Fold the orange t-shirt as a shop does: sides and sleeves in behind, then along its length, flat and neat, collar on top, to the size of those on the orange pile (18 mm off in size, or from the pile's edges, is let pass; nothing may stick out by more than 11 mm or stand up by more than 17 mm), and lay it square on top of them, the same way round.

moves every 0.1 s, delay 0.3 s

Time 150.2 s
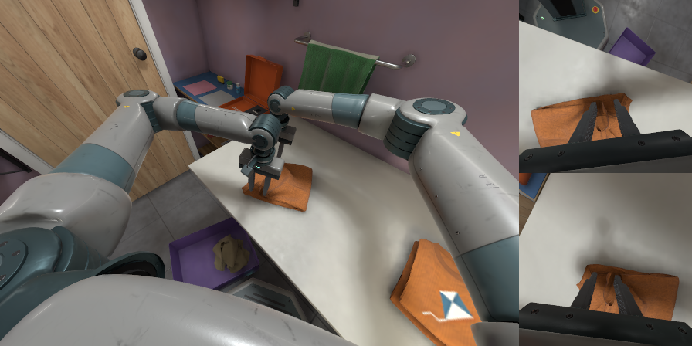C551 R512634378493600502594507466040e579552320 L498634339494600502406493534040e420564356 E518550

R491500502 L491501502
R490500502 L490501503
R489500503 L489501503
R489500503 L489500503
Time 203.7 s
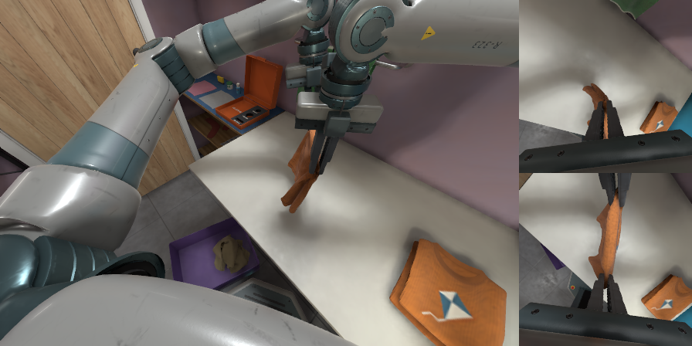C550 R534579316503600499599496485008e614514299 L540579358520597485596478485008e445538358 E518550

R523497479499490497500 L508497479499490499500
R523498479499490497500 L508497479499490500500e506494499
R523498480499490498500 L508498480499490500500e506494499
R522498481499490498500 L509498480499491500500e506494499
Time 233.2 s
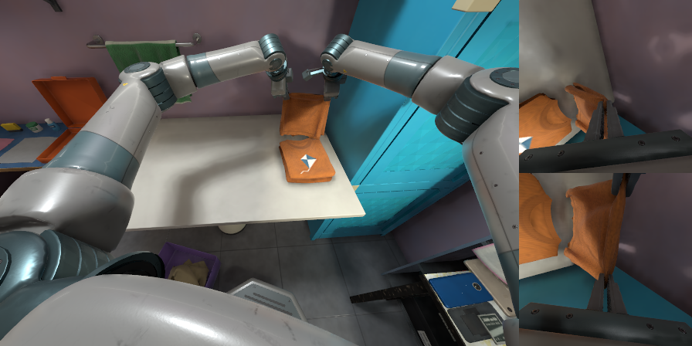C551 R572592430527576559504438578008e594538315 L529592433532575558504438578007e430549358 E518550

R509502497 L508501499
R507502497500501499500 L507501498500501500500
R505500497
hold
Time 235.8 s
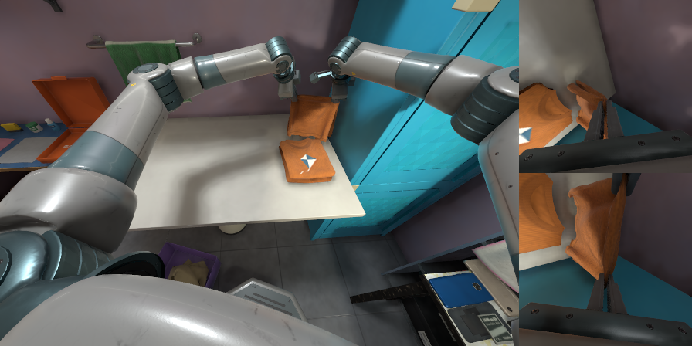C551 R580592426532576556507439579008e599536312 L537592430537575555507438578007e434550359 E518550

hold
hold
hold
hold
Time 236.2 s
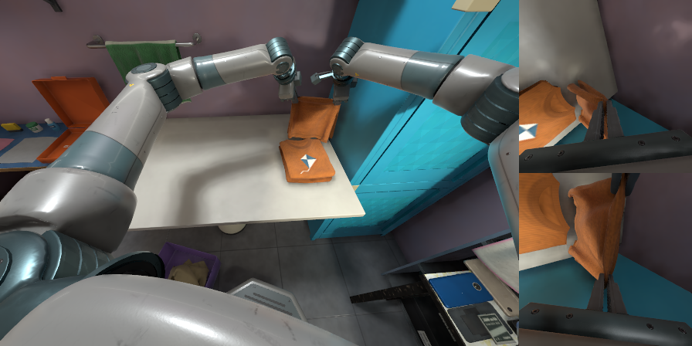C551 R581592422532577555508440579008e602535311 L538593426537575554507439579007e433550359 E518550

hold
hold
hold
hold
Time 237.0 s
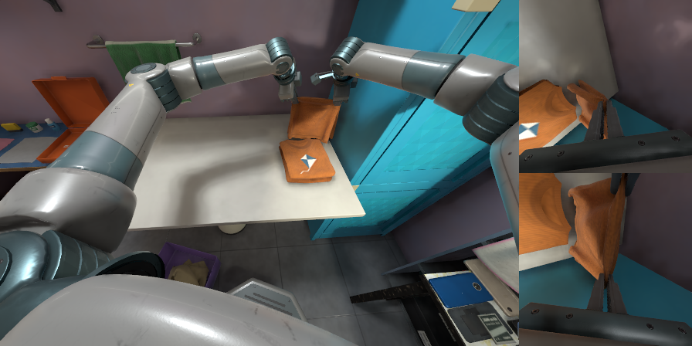C551 R580592422532577555508440580008e602535311 L538593426537575554507440579007e433550358 E518550

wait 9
R501499496500502500500 L501498498500502501500
R502500493500503500500 L502498498500504501500
R503500489500506500500 L503498498499506501500
R503500487499507500500 L503498498499507500500
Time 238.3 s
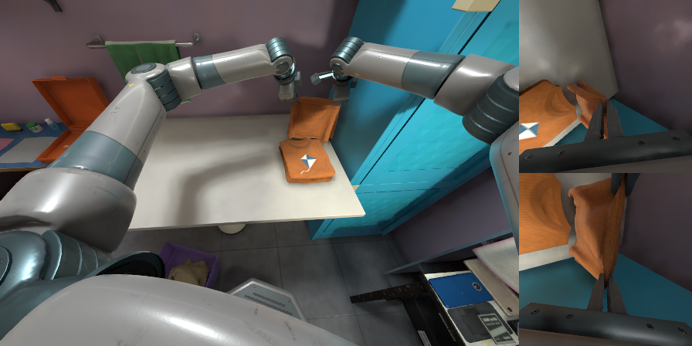C551 R580592422532577555508440580008e602535311 L538593426537575554507440579007e433550358 E518550

R502499486499508500500 L503499498499508500500
R501499485499508500500 L502499497499508500500
R499499486499507501500 L500499497500507501500
R497499487500506501500 L497499496500505501500
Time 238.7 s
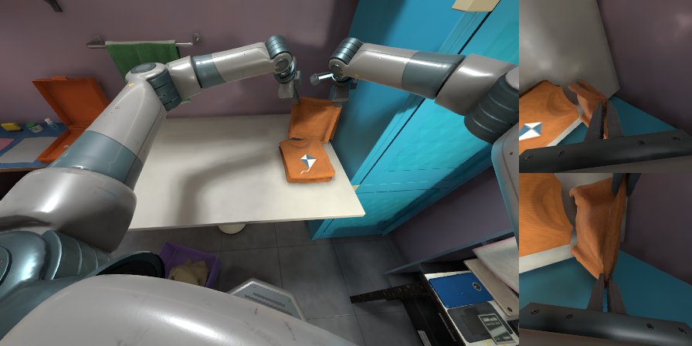C551 R581593420535577553512440579008e603535311 L538592426539576551512440579007e433550358 E518550

R494499489500504502500 L494499496500503502500
R491499491501502502500 L492499495501501502500
R490499493501500502500 L490498495501500503500
R490498494501499502500 L489498495501499503500
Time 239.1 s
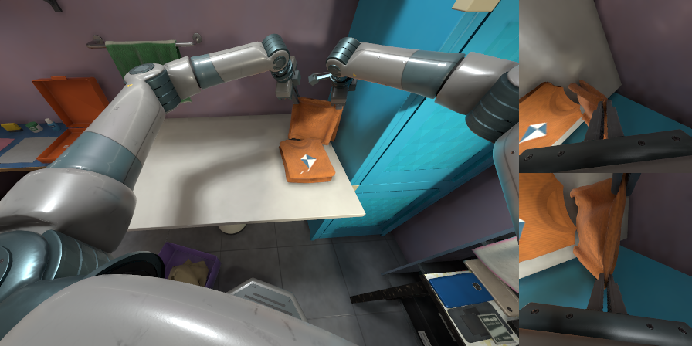C551 R581593415538578549519441579008e602534311 L539593425543577547519441579007e432550358 E518550

R490498496501498503500 L489498495501498503500
R491498497501497503500 L489499496501497503500
R491499497500497503500 L490499496501497503500
R492500497500497502500 L491499497501497503500
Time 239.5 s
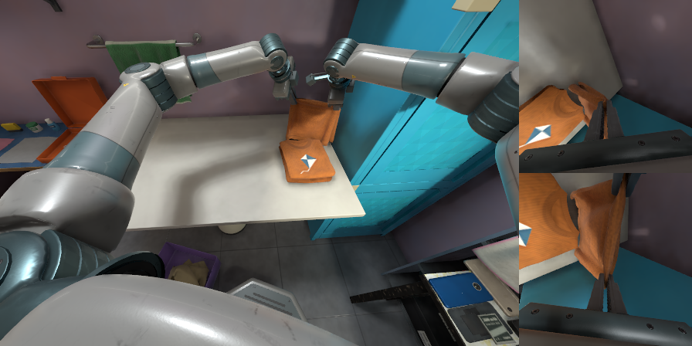C551 R577593413536578550520441578008e603534310 L536592424541578548520441578007e430550358 E518550

R492499498500498502500 L492499497
R493499499501498502500 L493498498501498502500
R494499499 L494498498
R496499499501499502500 L495498498500498502500
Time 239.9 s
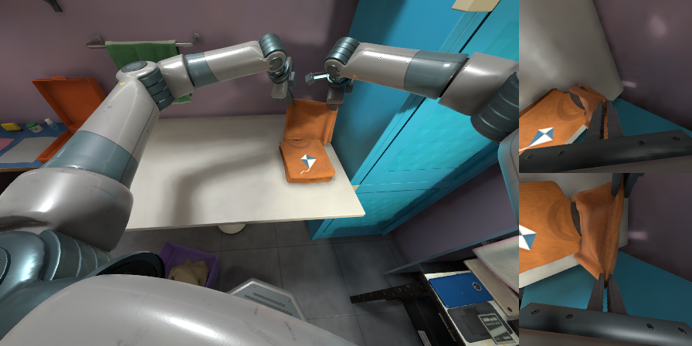C551 R575593413532579551519441579008e604534310 L532593423537579550519441578007e429549358 E518550

R498499498
L498499498500499501500
R500499498 L500499498
R500499499500500500500
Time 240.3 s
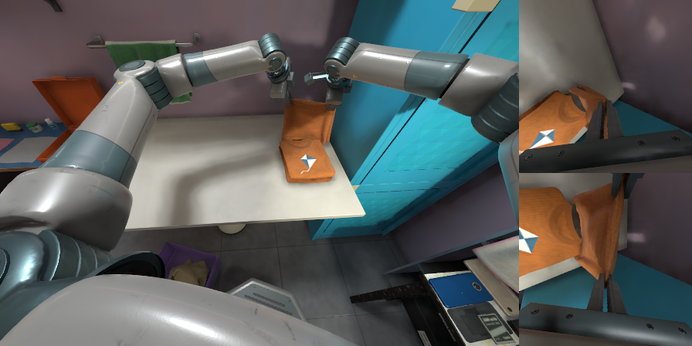C551 R573593413530580553519441579008e605534310 L531593423535579551519441579007e428548358 E518550

hold
hold
hold
hold
hold
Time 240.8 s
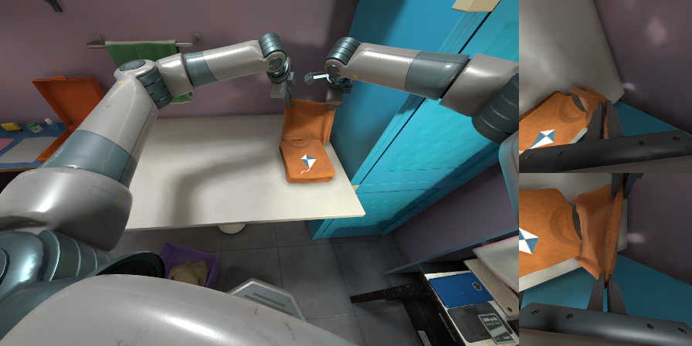C551 R572593413529580553519441579008e605534310 L530593423534579551519441579007e428548358 E518550

hold
R498498498500499500500 L498498498
R496498497500498500500 L496498497501499500500
R493498496500497501500 L493498495501498501500
R492498496501497501500 L491499494501497501500
R491498496501497502500 L490499493501497502500e496495499
R492499496501496502500 L489499492501496502500e495497499
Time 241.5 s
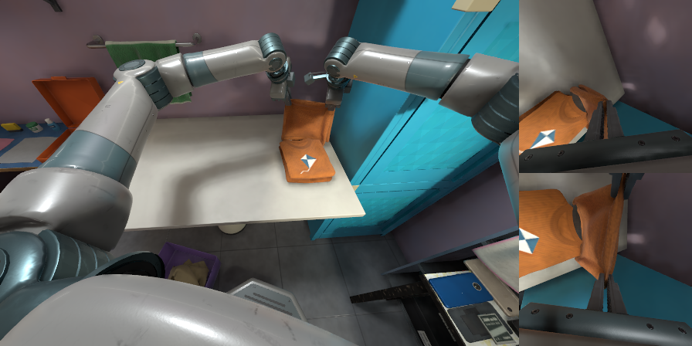C551 R572593413529580553518441579008e605534310 L530593423534579551519441579007e428548358 E518550

R491499496500495502500 L489499490500495502500e496495499
R492499495500493502500 L490498487500493502500
R493499495500491502500 L491499484500491502500
R495499494500490502500 L492499481500490502500
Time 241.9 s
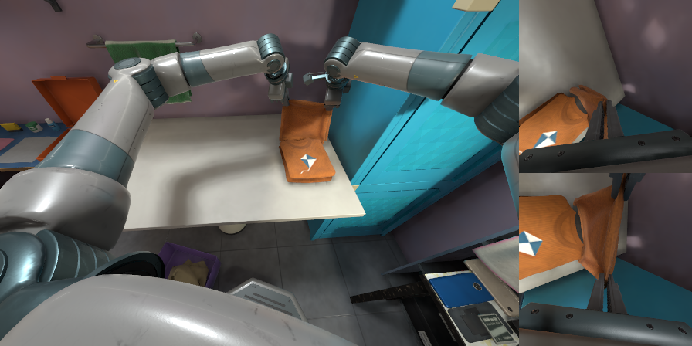C551 R569592412526580554516441579008e606534309 L527592421531579553517441579007e426547357 E518550

R497499494500488502500 L495499478500488502500
R499500493499487501500 L497499475499487501500
R500500493499486501500 L499500473499486501500
R501501492499487501500 L500500473498487501500
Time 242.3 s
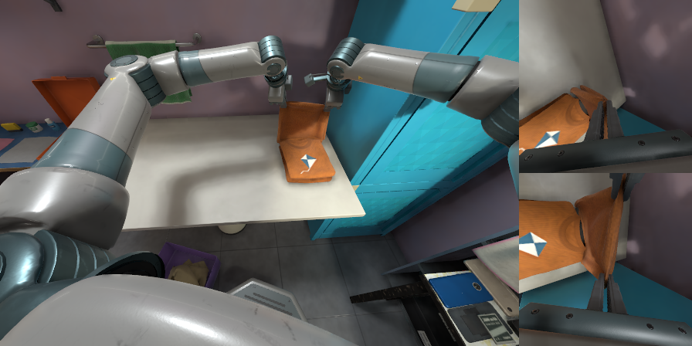C551 R567593411519580556510441580008e609535308 L524593417525579555511441580007e425545357 E518550

R502501491499489501500 L502501474498488501500
R502501489499491501500 L502501476499490501500
R502501489499493500500 L502502479499493501500
R502501488499495500500 L502502481499495501500
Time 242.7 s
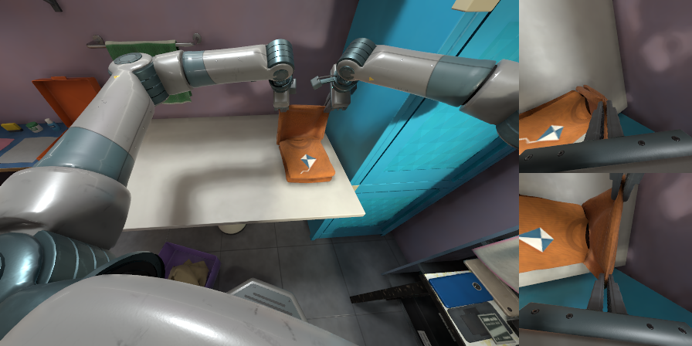C551 R566593409510581557500442582008e614536305 L523593409517580557500442581007e428544358 E518550

R502502488499496500500 L501502484499497500500
R502502489 L501502486
R501502489 L501502488
R501501490 L501502490
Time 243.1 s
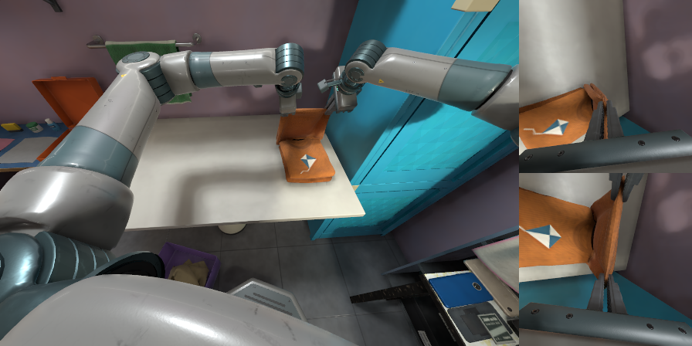C551 R567594406505582557493443582008e618537302 L524594403511581557494443582007e432544358 E518550

R501501491 L501501491
R501501492 L501501492
hold
hold
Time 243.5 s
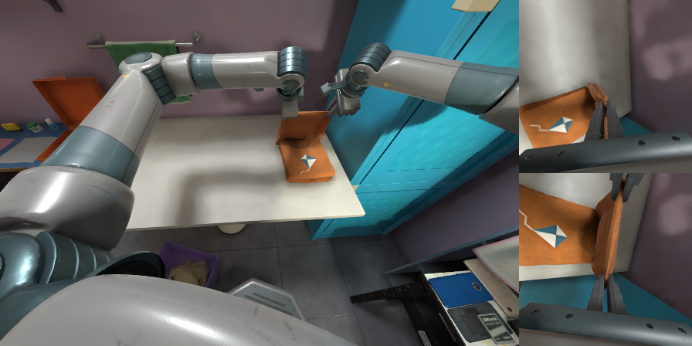C551 R567595403503582557491444582008e621537300 L525595399510582557492443582007e433545358 E518550

hold
hold
hold
hold
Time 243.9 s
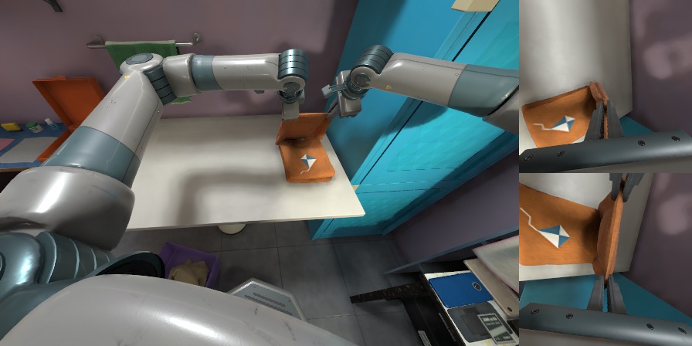C551 R568595401503582557491444582008e622537300 L525595397510582557492444582007e433545358 E518550

R500500496499500500500 L500500496499500500500
R501501493 L500501493499499499500
R501503490 L501503490
R502505488 L501505488
R503507486 L502507487
R503508485 L502508485
R503509484 L503510484
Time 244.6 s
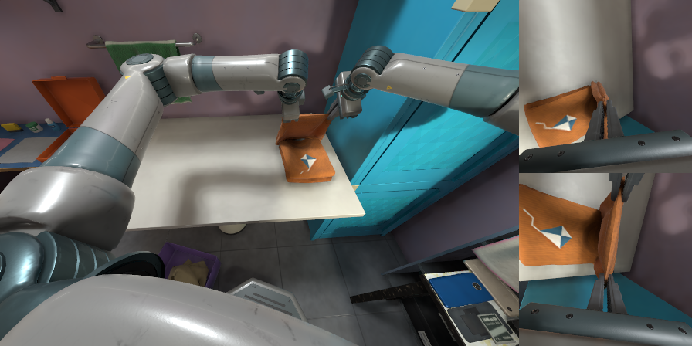C551 R568596400503583556491445583008e623537299 L525596396510582556492444583007e433545358 E518550

R503511483 L503511483e504505501
R503513483500500501500 L503513482
R502514482 L502513482500500501500
R502516482 L502516482
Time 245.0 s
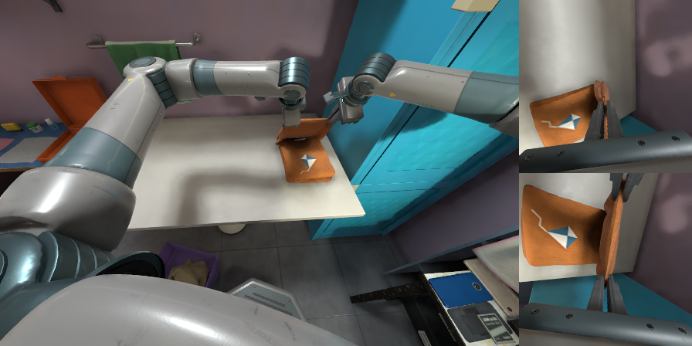C551 R569598396503583556491445583008e625539297 L526598392510582556491444583007e434547359 E518550

R502516482 L502517482
R502517482501500500500 L501517483501499501500
R501517483501499501500 L501517483
R501517483 L501518484501499501500
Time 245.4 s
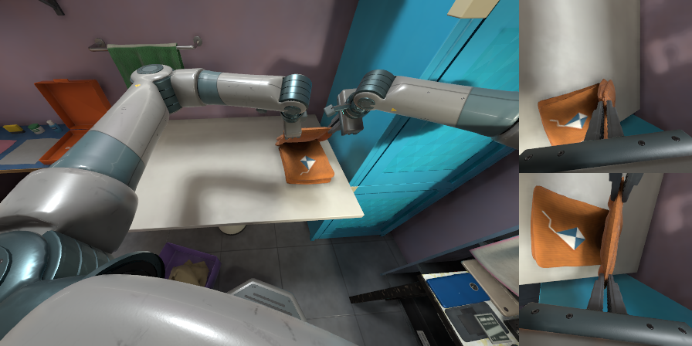C550 R570605391503583556492444583008e629542295 L527605387510582556492444583007e436551359 E518550

R502517484501499501500 L501518484501499501500
R501518485502499501500 L501518485502499501500
R501517486 L501516486
R501516487502499501500 L501515487502499501500
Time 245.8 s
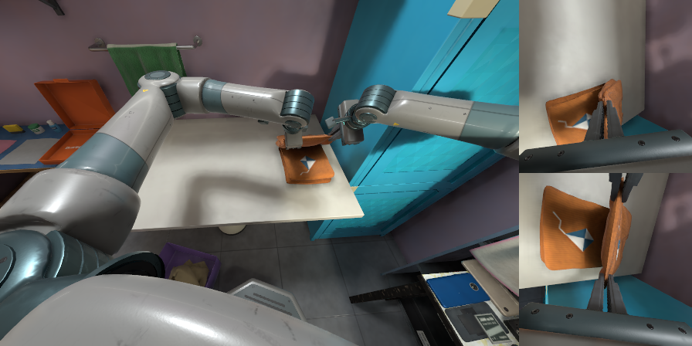C550 R570611386502582557492444582008e632546292 L527611382509582557492443582007e438555359 E518550

R500514487 L501514487e508508501
R501513488501499501500e507512493 L500513489
R500511490501499501500e506509494 L500512490501500501500
R500508492502500501500e505504496 L500509491
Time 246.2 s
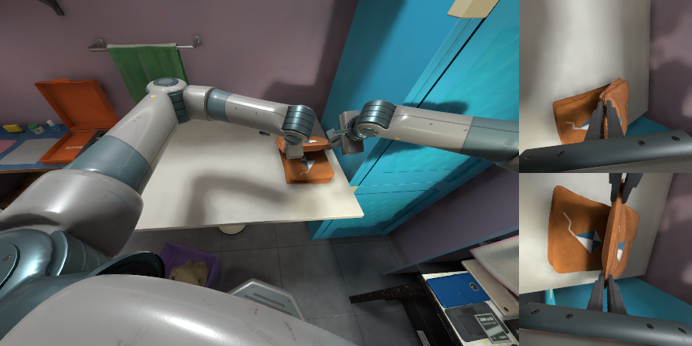C550 R570616382500581558492442581008e635550289 L528617378508581559492442581007e440558359 E518550

R500507493e503505496 L500508492501500501500
R500505494e504505496 L500505494501499500500
hold
R500501498500499500500
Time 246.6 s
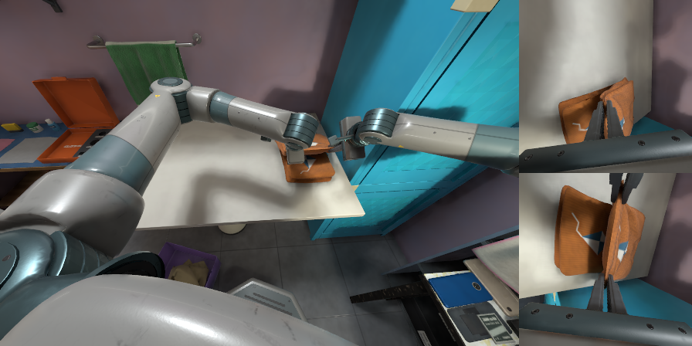C550 R571618379499581559492441580008e637551286 L528618375507580559492441580007e443558359 E518550

hold
hold
R499499499
hold
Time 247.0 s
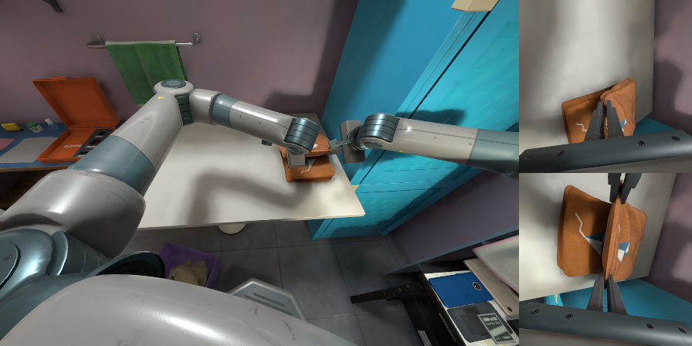C550 R571620377499580560493440580008e638552286 L528620373506580560492440580007e444559359 E518550

hold
R498498500 L498499500
hold
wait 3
R500499499500500500500
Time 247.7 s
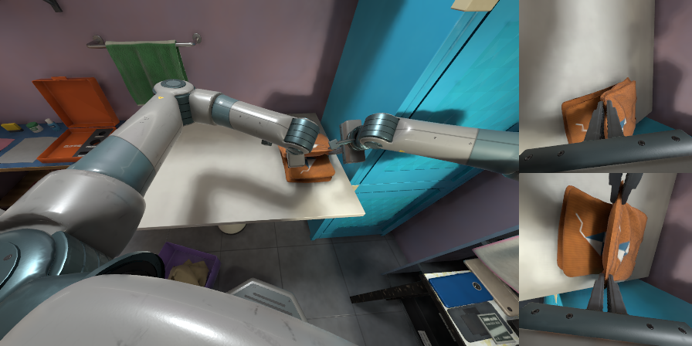C550 R571620378498580560492440580008e638552286 L528620373506580560492440580007e444559359 E518550

hold
hold
hold
R499499499
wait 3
R500500498501500500500 L499500498502500500500
R500501497502500500500 L499501497503500500500
R500503496503500500500 L499502495504500501500
R500503494504500500500 L499503494504500501500
R500504494504500500500 L499504493504500501500
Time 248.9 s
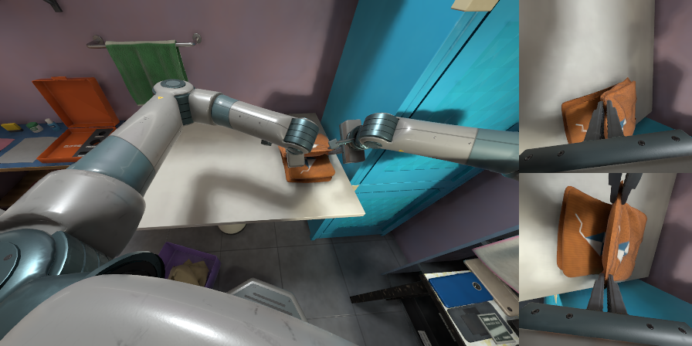C550 R571620378498580560492440580008e638552286 L528620374506579560492440580007e444559359 E518550

R500504493505500501500 L500505493504500501500
R500505492505500501500 L499505492505500501500
R500505492505499501500 L500505492506500501500
R500506491506499501500 L500506491506499501500
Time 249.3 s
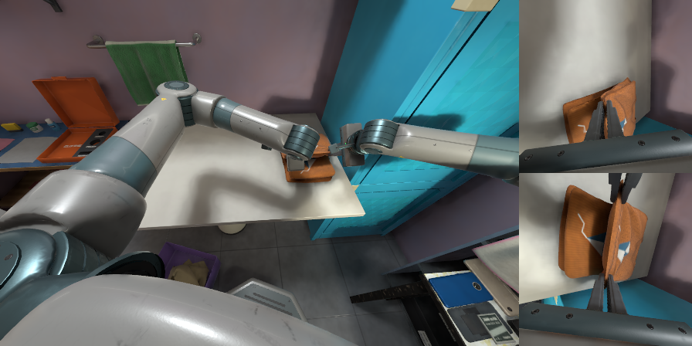C550 R571621376498578563493437578008e639554284 L528621372506577564493437577007e445560359 E518550

R500505491506499501500 L500505491506499501500
R500505491506500501500 L500505491505499501500
R500504492506499501500 L499505492506499501500
R500504492505499501500 L500504492505500500500e510502499
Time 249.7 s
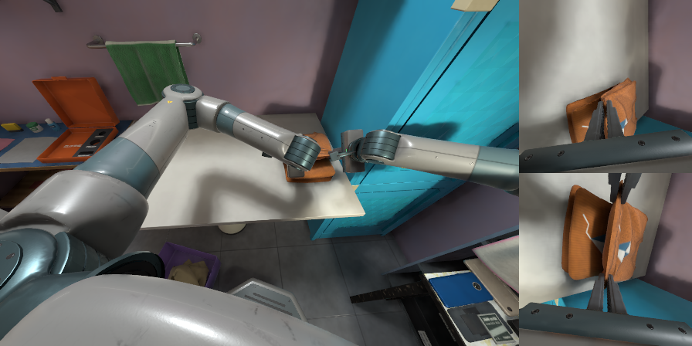C550 R571623374497574567493433574008e642558281 L528623370505573568493432573007e448562359 E518550

R500504493505499501500 L499504493505500500500e511498499
R500502494 L499503494504500500500e510492500
R499502495503500501500 L499502495503499501500e512489500
R499501496502500500500 L499501496
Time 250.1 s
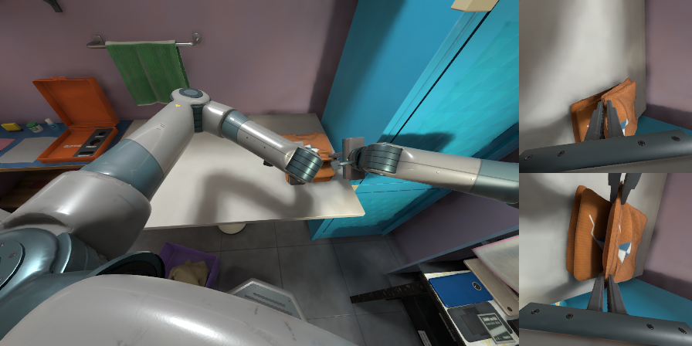C550 R571625372495570571493429570008e644562278 L528625368504569572493428569007e452564358 E518550

hold
hold
hold
hold
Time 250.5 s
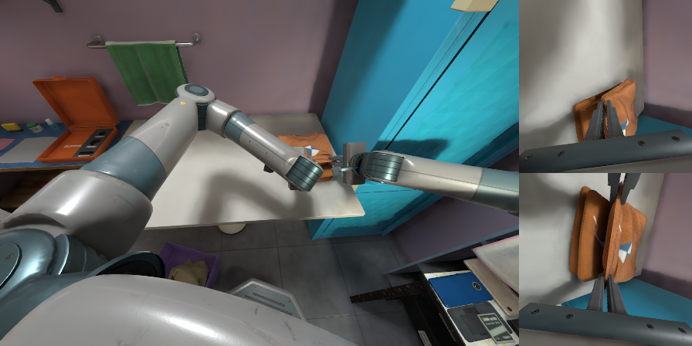C550 R571626370494568574494426567008e645565276 L528626366503567575494426567007e456562358 E518550

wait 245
R499492503498500499500 L499492502498501499500
R498485506496500499500 L499485506496501499500
R498477509494501498500 L498478509494501498500
R497474510493501498500 L497475510493500498500
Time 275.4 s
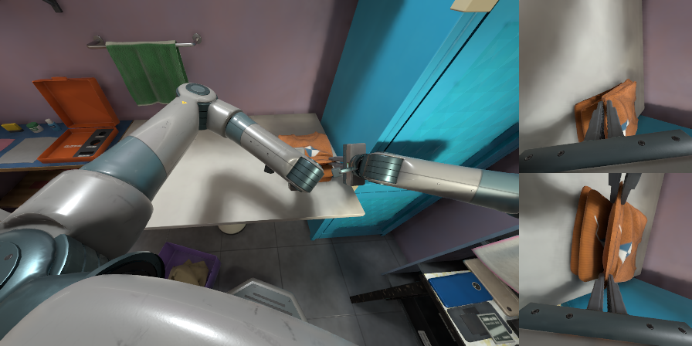C550 R571626370495567574494426567008e645565275 L528626366503567575494426567007e456561358 E518550

R498473511492501497500e488468519 L497473510492500498500
R498472512492501497500e488467519 L497471511492500498500
R498470512492501497500e486466519 L498470511491501498500e486485501
R498469511491502498500e491478512 L497469512491501498500e478478501
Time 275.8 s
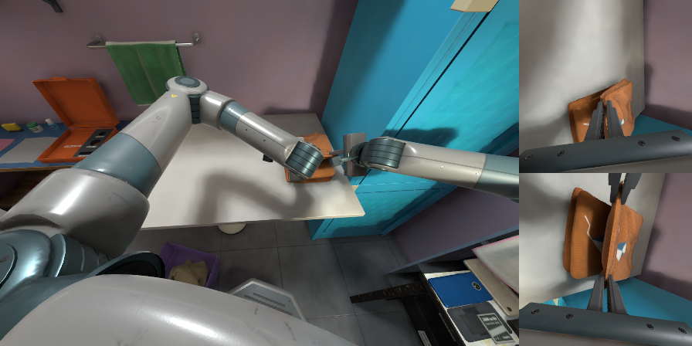C550 R571620373496572569493430572008e643560279 L528620369505571570493430571007e452557359 E518550

R498467511491502498500e484468517 L498468511491501498500e479477500
R497466510491501497500 L497466511491501497500
R497464510491501497500 L498464510491501497500
R497463509491501497500 L497463509491501497500
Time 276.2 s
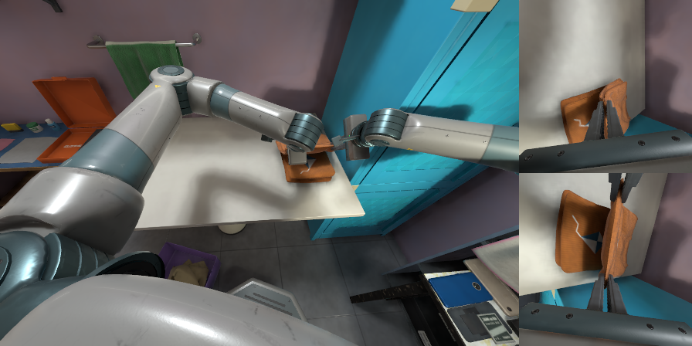C550 R571611377499578563492437578008e640549284 L528611372506578563492438578007e445551359 E518550

R498460509491501497500 L498460509491501497500
R499458508491501497500 L498458508491501498500
R499455507491501498500 L498455507492501498500
R498453505491501498500 L498453506492501498500
